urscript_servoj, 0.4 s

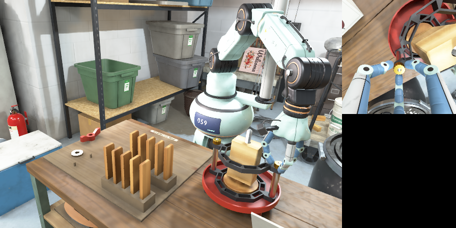R joints -43 49 61 -4 69 -161, 474 428 168, -1 -4 -100, -90 -43 3, 29, tips 0 -23 147, 20 12 147, -20 11 147. Torso joints 320. Base. Camera 1121 528 549, -74 -54 -39, -60 80 4
servoj([-0.7447, 0.8572, 1.0593, -0.0729, 1.2072, -2.8166])
rq_move(202)
set_thumb([0.000, -0.023, 0.147])
set_index([0.020, 0.012, 0.147])
set_middle([-0.020, 0.011, 0.147])
set_torso([0.320])
set_base([0.000, 0.000, 0.0000])

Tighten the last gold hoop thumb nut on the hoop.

servoj([-0.7443, 0.8569, 1.0613, -0.0728, 1.2050, -2.8163])
rq_move(247)
set_thumb([0.000, -0.014, 0.144])
set_index([0.010, 0.006, 0.143])
set_middle([-0.010, 0.005, 0.143])
